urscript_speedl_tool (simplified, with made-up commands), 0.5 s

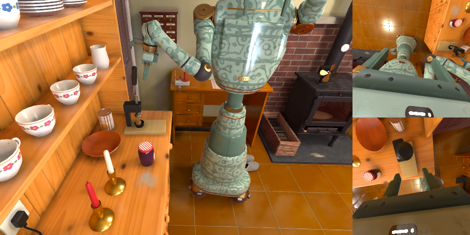R -147 403 933, -21 98 0, -1 0 100, 56. L 290 97 743, 0 100 0, -99 0 16, 110. Camera 705, 0 58 82, 100 -1 0

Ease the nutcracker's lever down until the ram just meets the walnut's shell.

right: speedl(in_tool([0.006, 0.011, -0.012, 0.01, -0.23, -0.01]), a=5)
right: rq_move(126)
left: speedl(in_tool([0.000, 0.000, 0.000, 0.00, 0.00, 0.00]), a=5)
left: rq_move(0)
